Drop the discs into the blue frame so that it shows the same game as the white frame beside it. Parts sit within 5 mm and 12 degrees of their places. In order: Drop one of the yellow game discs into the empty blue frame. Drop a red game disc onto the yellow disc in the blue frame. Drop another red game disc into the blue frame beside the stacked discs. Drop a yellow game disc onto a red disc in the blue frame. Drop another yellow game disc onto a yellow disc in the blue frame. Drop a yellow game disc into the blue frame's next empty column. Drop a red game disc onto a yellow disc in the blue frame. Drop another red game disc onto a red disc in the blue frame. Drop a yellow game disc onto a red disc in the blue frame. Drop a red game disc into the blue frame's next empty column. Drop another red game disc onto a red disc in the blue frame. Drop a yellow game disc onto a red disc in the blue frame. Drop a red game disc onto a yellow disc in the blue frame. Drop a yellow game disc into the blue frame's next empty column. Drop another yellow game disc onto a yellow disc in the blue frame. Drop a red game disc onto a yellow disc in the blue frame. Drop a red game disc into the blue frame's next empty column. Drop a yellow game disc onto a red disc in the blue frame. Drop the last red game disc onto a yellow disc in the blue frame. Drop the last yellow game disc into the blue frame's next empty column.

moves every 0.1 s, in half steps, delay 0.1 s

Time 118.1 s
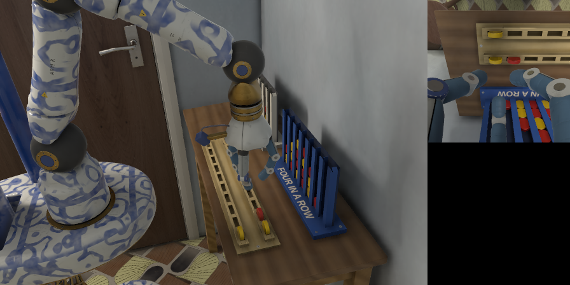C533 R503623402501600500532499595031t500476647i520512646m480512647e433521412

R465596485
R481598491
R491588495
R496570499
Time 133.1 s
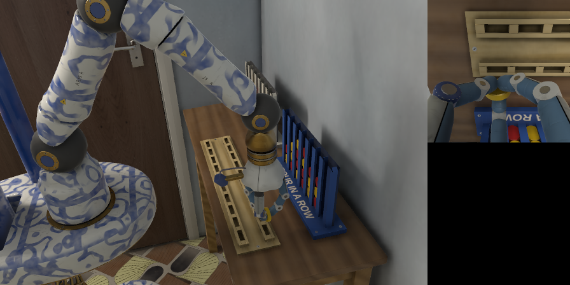C533 R512645402500600500532500595006t500490645i508502644m487508646e450530410

R536398505
R543400506
R554404509i495503499m508493496
R564412510
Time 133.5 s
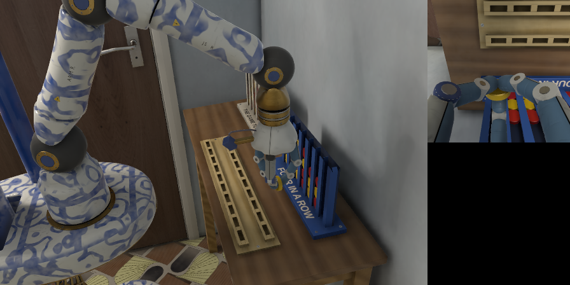C533 R519623403500600500532500595006t500490645i508503645m487508646e445527411

R576428512
R583446513t500502499i497503499
R581474515i496499498m508496496
R574500513i497499498
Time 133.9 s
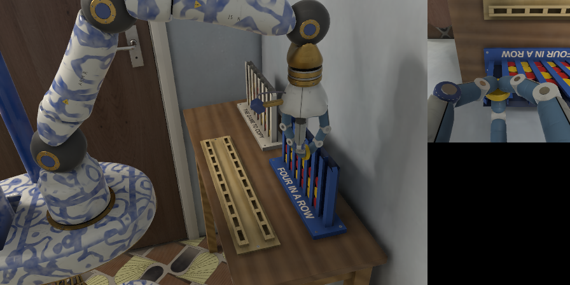C533 R534607405500600500532500595006t500490645i507504645m486508647e454532411

R554522512
R531534507
R514534502t500503499i496500498m508495496
R506528500i495499498
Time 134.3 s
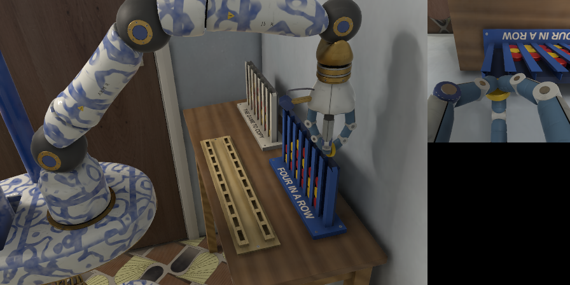C533 R545610407499600500532500595006t500490645i508503644m486508646e465541411

Rm509494496
R500506500t500503498i495500498m508494496
Ri496501498m507495496
Rt500502499i497501499m506496497
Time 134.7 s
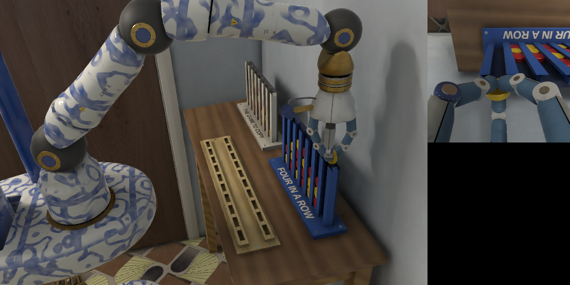C533 R546614407500600500532500595006t500490645i508502644m486508647e465542411

Rt500501500i498501500m504497498
R499502501i499500500m502499499
R499506501t500499500i501500500m499500500
R499508501m499500500
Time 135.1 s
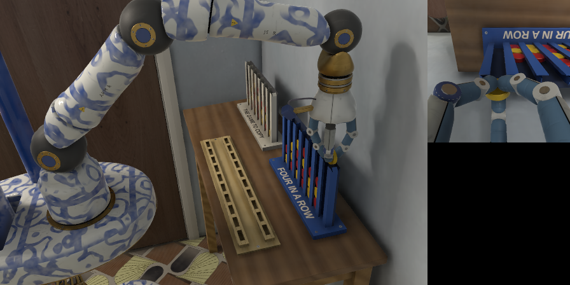C533 R546614407500600500532500595007t500490645i508503645m486508647e465542411

R499506501t500498500i502501500m499501500
Rt500497500i502502500m498501500
Rt500493500i506505500m496503499
Rt500490501i510507502m494504500
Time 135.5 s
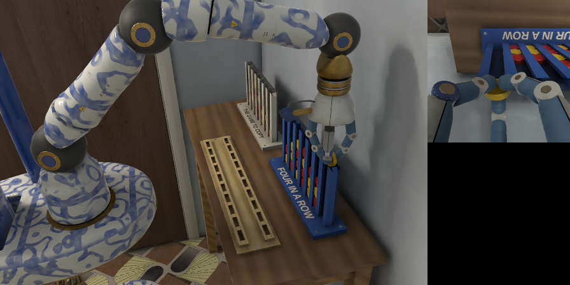C533 R546615408500600500532500595011t500488645i509503644m484509647e465542411

Rt500491501i510507502m496503500
Rt500494501m498501500
Ri503503501
R497488500t500493500i506504500m496502500
